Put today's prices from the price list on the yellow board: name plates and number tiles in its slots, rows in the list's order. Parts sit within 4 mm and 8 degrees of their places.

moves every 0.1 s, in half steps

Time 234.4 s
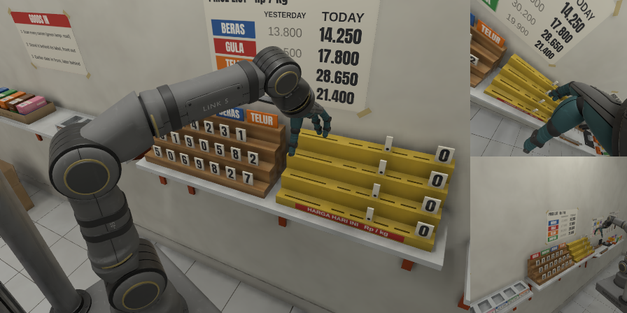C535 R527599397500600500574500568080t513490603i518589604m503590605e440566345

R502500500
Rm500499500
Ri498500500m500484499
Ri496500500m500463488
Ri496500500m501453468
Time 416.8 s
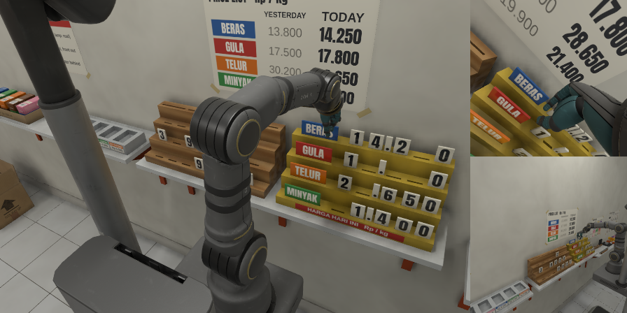C535 R549624446504600505555494583006t512526605i513553606m506536562e489566358

R383526546
R381526546
R381526544500502502500
R383526544
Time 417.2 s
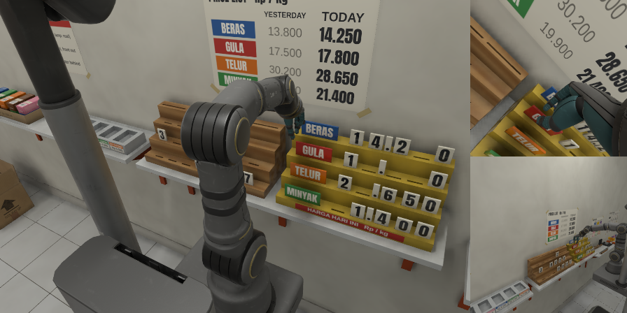C535 R526629454503600505556494583006t512526605i513553606m506536562e485566357

R383526544
R383526544
R381524546
R383524544
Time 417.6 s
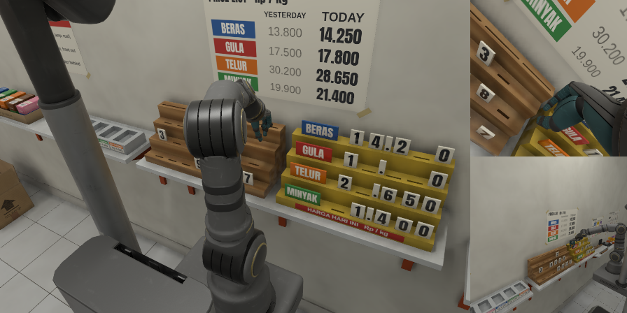C535 R504634462503600505556494583006t512526605i513552606m506536562e486566361

R383526544
R385526546
R386526551
R398524559
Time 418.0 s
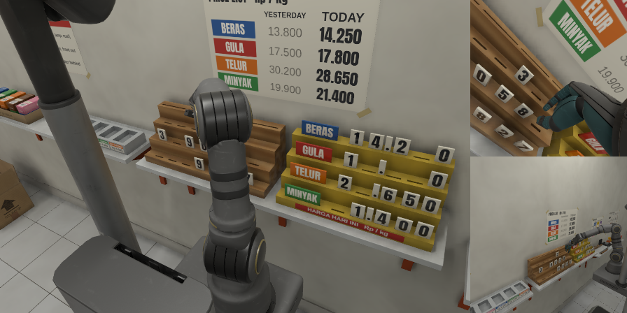C535 R482639471503600505556494583006t512526605i513552606m506536562e488569373

R418526565
R452530563
R484536555
R504534536502500500500
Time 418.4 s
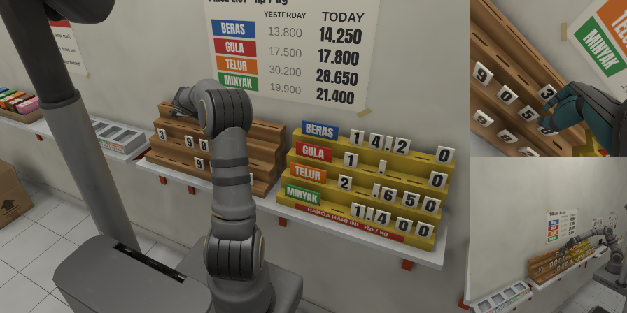C535 R471644481503600504556495582006t512526605i513552606m506536562e488575388

R509528519
R506520506
R504514500
R504508500
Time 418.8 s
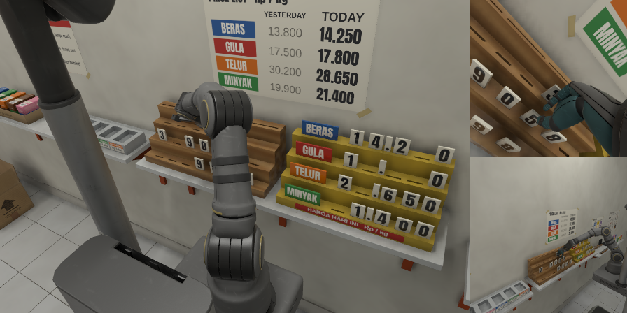C535 R471649485503600505556494582006t512526605i513552606m506536562e488577392

hold
hold
hold
R502514498t501505500i501494500
R502528498
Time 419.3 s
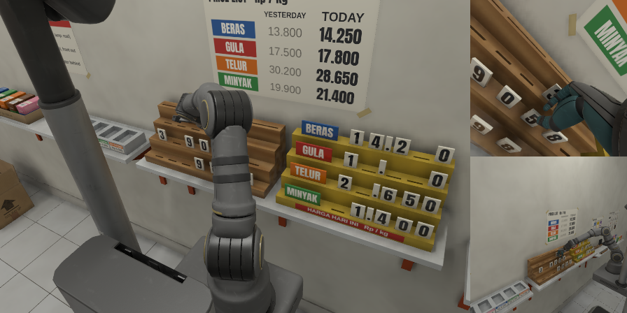C535 R471650485503600505556494582006t512526605i513552606m506536562e488577392

R502532498t500505500i501494500
R502522500t500505500i501494500
R502512500t500505500i501495500
R502506500t500502499i500497499
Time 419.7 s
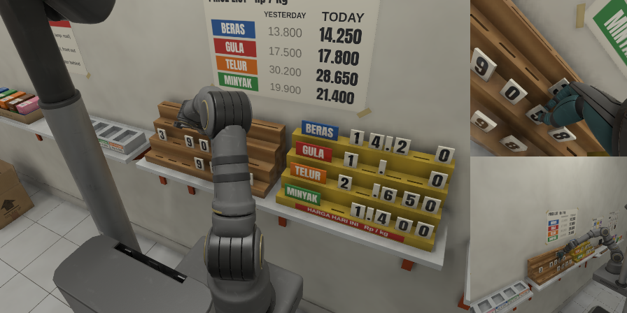C535 R471655485503600505556494582000t513532605i514546606m506536562e487578393

Rt500502499m499500499
Ri500498499
Rm500500498
hold
hold
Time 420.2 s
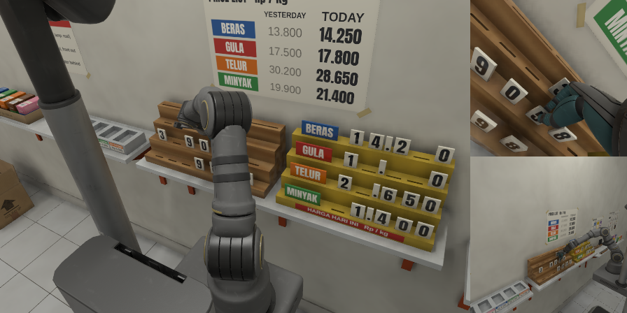C535 R471655485503600505556494582000t512530605i514544606m505537560e487578394

R502498498
R502488498
R502474498
R500460498
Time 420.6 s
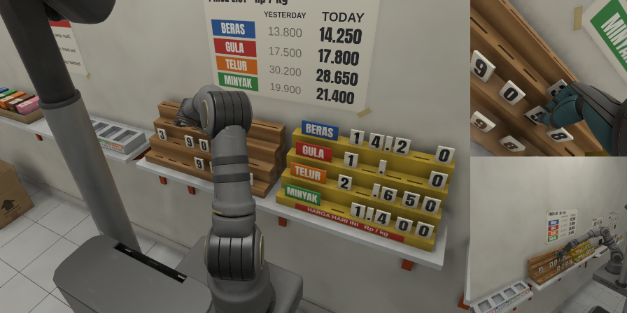C535 R471653485503600505556494582000t512530605i514544606m505536560e487578393

R498454494
R498452476
R503454456
R530458440
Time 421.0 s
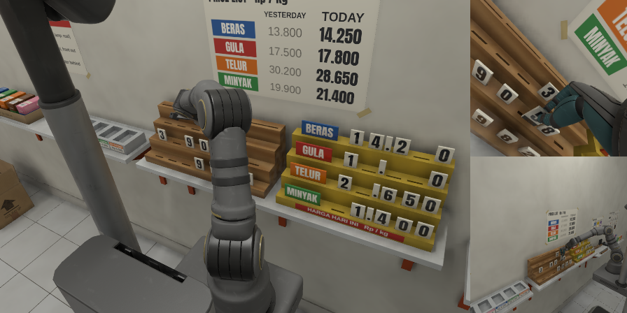C535 R471644479503600506556494582000t512530605i514543606m506536560e487574387

R561466432
R592470436
R606472443
R614470449
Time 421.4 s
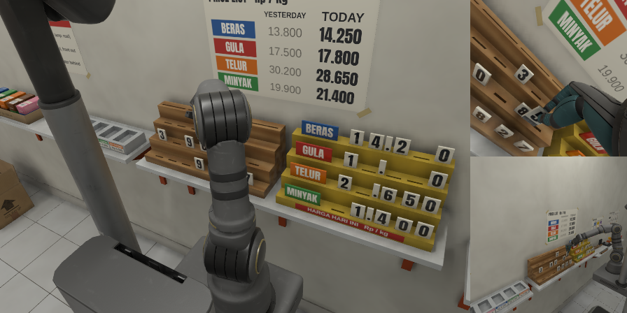C535 R488639468503600506556493582000t512530605i514543606m506536560e487568371

R615470454
R617470456
R617470456
R617470456
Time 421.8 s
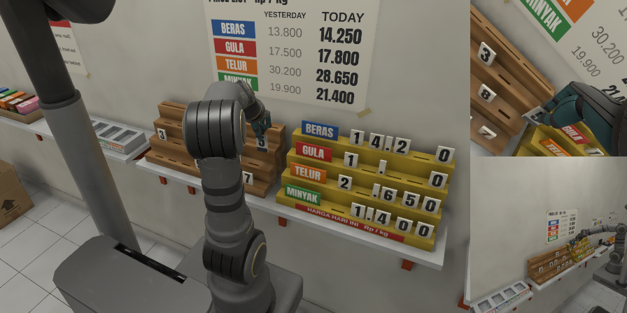C535 R509633460503600506556494582000t512530605i514543606m506536560e485566360

R617468456
R617470456
R617470454500502498500
R615470454
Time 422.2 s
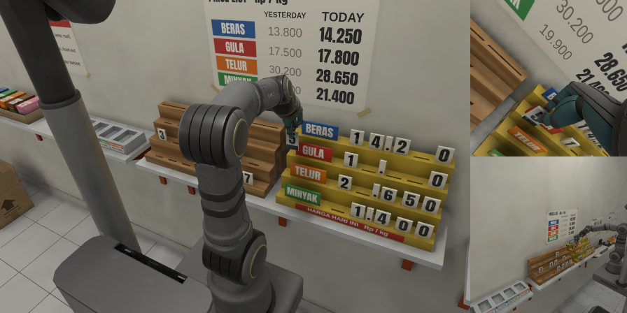C535 R531627451503600506557493582000t512530605i514543606m506536560e485566356

R615468456
R615470456
R617470456
R617470456
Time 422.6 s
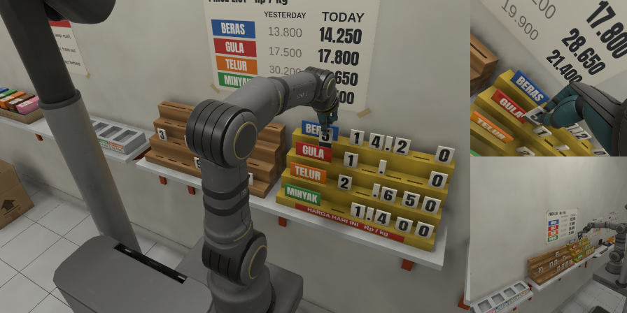C535 R552622443503600506557493582000t512530605i514543606m506536560e488566357

R617470456
R615470456
R615470456
R615470456
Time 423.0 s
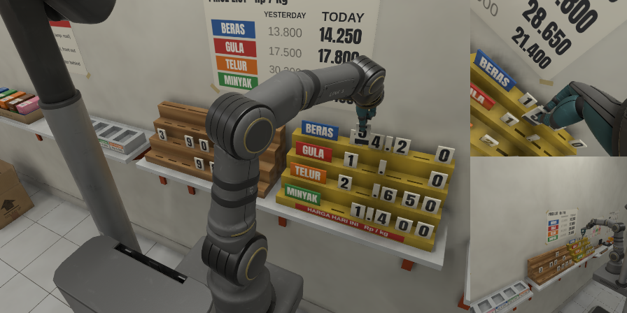C535 R571617436503600506557493582000t512530605i514543606m506536560e495567362

R617472456
R617476456
R615482458
R609498465
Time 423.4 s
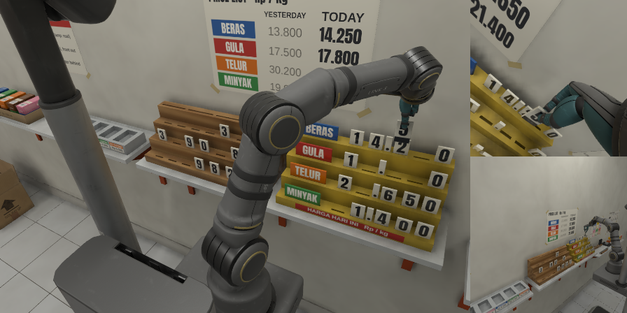C535 R592612428503600506557494582000t512530605i514543606m506536560e507571370

R596514476
R572530499
R547538517
R525536520
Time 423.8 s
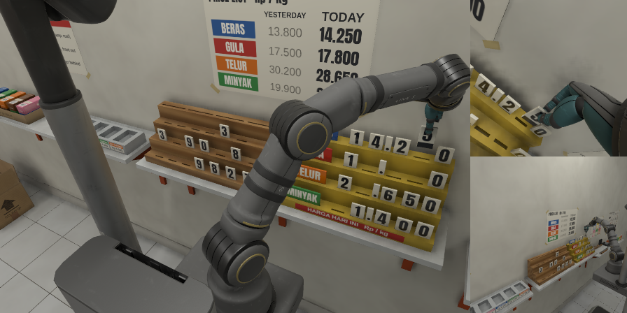C535 R607617427503600506557494582000t512530605i514543606m506536560e519578374

R509530513
R502520504
R500514502
hold
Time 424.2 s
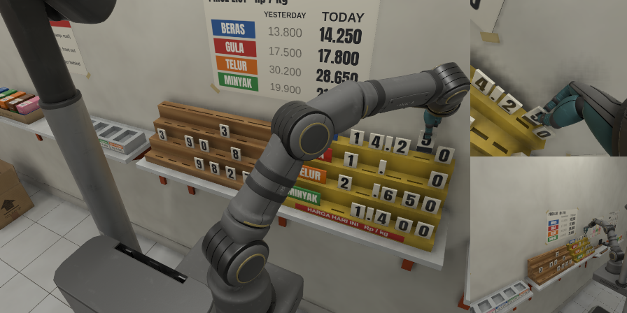C535 R608621428504600506557493582000t512530605i514543606m506536560e520579375

hold
hold
R504508502496506504500
R506516504491510509500
R506520504493510508500
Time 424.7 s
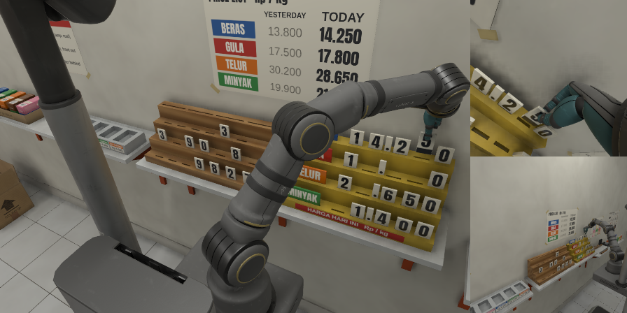C535 R608623428501600503560496580000t512530605i514543606m506536560e521580377

R502518502
R500518500
R500518500
R500520502
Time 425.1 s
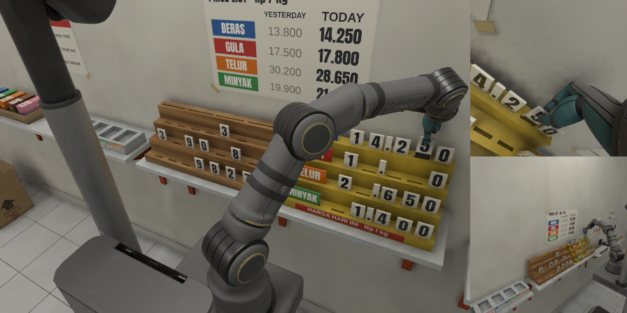C535 R609626428500600502561498579000t512530605i514543606m506536560e522581377

R500522500
R500520500500500502500
R500516500
R500510500
